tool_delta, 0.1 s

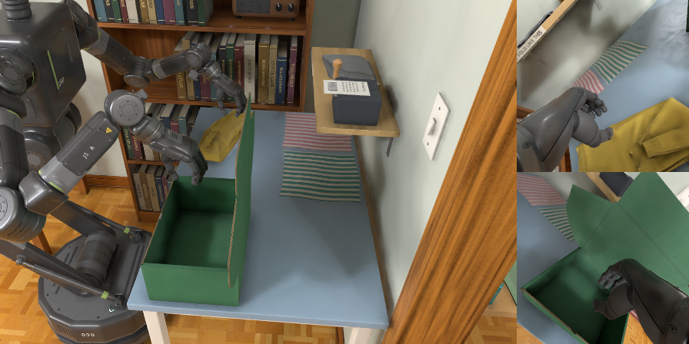R -166 621 768, 0 100 0, 99 0 11, 30, tips 15 24 124, 21 69 125, 4 70 125, -12 70 122, -28 72 109. L -86 749 1284, 5 100 -4, -96 6 28, 32, tips 15 -23 124, 21 -70 125, 4 -70 125, -13 -71 122, -28 -72 109. Base. Camera 1623, 1 62 78, 100 -1 0

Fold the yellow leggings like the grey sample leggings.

R500500500500500500501t500500500i500500500m500500500r500500500l501500500 L497493500498499484501t500500500i500500500m500500500r500500500l500500500 B500500500
